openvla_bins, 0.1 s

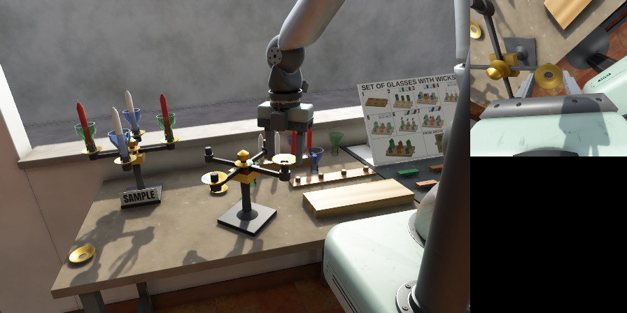R 113 1 680, 6 92 40, 87 15 -47, 56. Base. Camera 488, -7 -91 -40

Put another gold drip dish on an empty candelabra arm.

128 130 129 128 128 128 107 128 128 128
